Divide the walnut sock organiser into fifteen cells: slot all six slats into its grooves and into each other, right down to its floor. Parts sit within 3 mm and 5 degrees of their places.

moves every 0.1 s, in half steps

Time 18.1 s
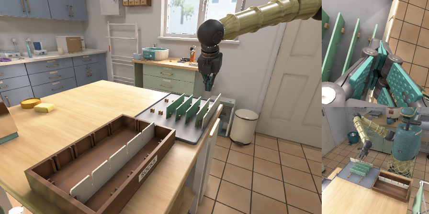C524 R554552426521589541589500454000e657472435

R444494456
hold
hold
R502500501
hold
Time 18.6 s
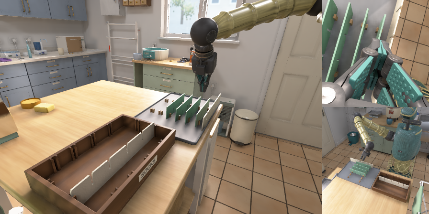C524 R550552423521589541589500454000e649469433

hold
hold
R515500513500500500524
R529500526
R547498542
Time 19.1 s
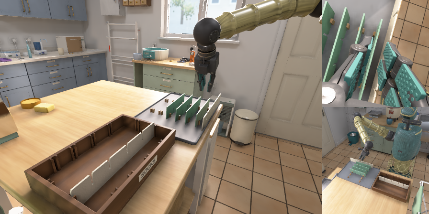C524 R554552426521589541589500454023e653470434

R556500552500502500500
R555500548
R547500542e559532514
R534498531
R524498523
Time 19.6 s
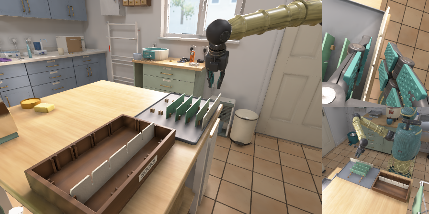C524 R567552438521589540588500453024e670478438

R513500511
hold
hold
hold
R503520497500500500491
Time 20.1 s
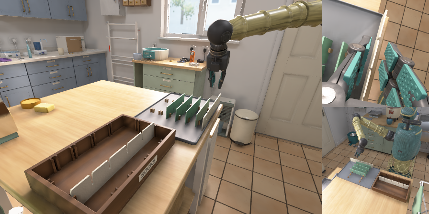C524 R568553439521589540588500453024e672479438

R507546494
R507568494
R507578494
R505572497
R501560498
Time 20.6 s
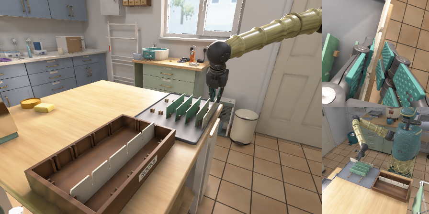C524 R570571438522589540588500453015e670484441

R500544498e490520511
R500528498
R500514498498500500500
R500506498
hold
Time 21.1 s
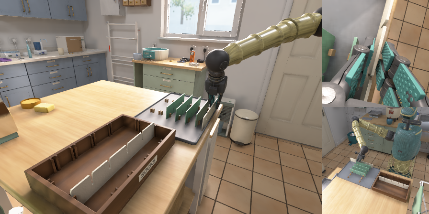C524 R569577438522589540588500453015e668487443

R500500500500500500485
hold
hold
hold
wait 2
R500474498
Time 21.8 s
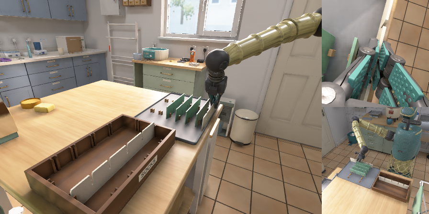C524 R570577438522589540588499453004e668487443

R500448498
R500418498
R494402493
R464414472
R432440449e423448478
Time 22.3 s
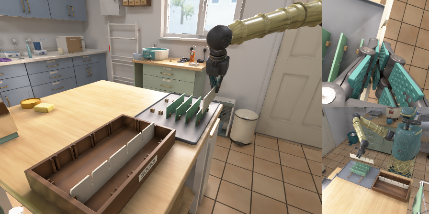C524 R565555434521589540588500453004e669478438

R410466433
R404482429502500500500
R406492428
R404498427e387472468
R402500427e389480465
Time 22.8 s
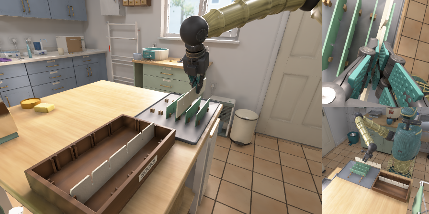C524 R539552415522589540588499453004e638466429

R404500429e390482461
R404500429500500502500e391486459
R404500427e394490454
R404502429e395496449
R404502429500498500500e398500446
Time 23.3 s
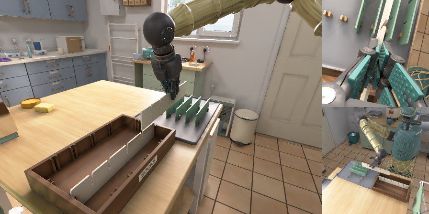C524 R513552395523588541588499453004e608462417

R404500429e400504444
R404500429502500501500e403508441
R404500429e407512438
R404502429e408518436
R405506430
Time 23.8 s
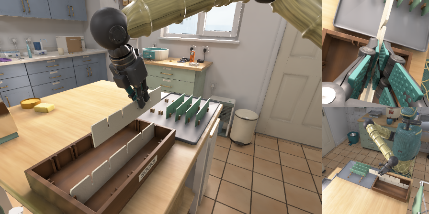C524 R487552375523588542588499453004e581465400

R409510431500498502500
R422514441
R437518454
R458524471
R476528485
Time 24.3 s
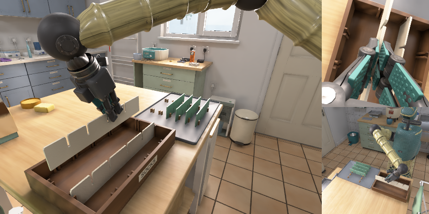C524 R470557362522588542588500453004e563472385

R490518494
hold
hold
hold
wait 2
R500502500
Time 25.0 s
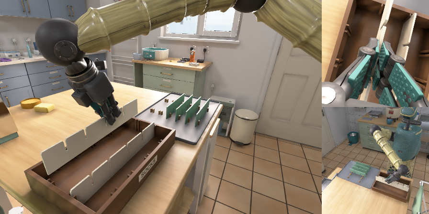C524 R469559361522588542588500453004e562473384

R500506500
R500510500
R500510500502500500500
R502510500
R502510500
